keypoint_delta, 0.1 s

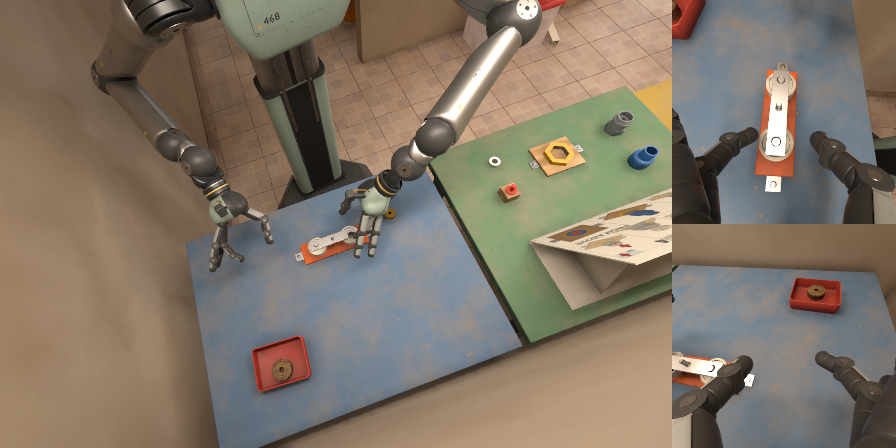R -284 756 276, 43 57 -70, -85 0 -53, 62, tips 0 -41 145, 23 102 129, 0 39 146, -23 99 132. L -54 804 355, -61 76 -22, -33 1 94, 52, tips 0 36 145, 23 -100 132, 0 -34 147, -23 -100 132. Base. Camera 903, -10 91 40, 99 11 0

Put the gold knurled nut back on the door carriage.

R500500500504500502496500497t500499500i500500500m500500500r500504496 L513487510541530519542530510t500501500i500497497m500500500r500497497 B500500500
